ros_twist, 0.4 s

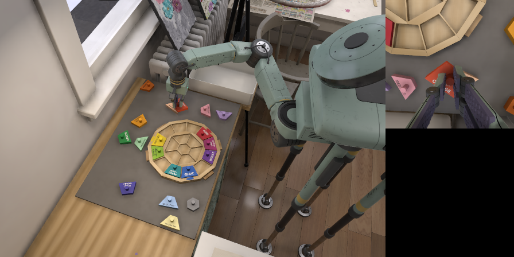R 682 -156 100, 1 -2 -100, 99 -11 1, 12. Base. Camera 492 725 1172, 8 -57 -82, -99 -16 2

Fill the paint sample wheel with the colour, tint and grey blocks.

twist: {linear: {x: -0.154, y: 0.163, z: -0.015}, angular: {x: -0.10, y: 0.06, z: 1.14}}
gripper: {position: 0.000}
cmd_vel: {linear: {x: 0.000, y: 0.000}, angular: {z: 0.000}}
